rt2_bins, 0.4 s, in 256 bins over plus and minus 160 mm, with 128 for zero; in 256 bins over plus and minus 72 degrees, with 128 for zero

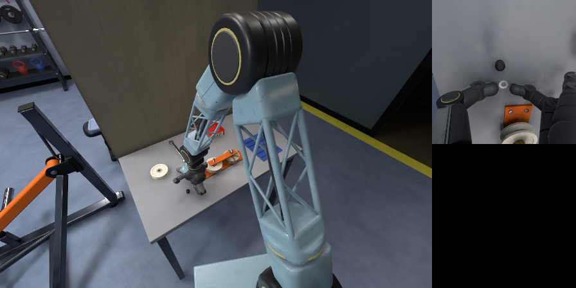R 555 215 9, 12 6 -99, 90 42 13, 20, tips 0 -23 158, 30 120 161, 0 21 160, -30 120 161. Camera 22 191 788, 72 -11 -69, -15 -99 0

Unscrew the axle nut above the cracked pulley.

0 128 128 136 128 128 128 220 128 128 128 128 129 126 128 128 128 128 129 127
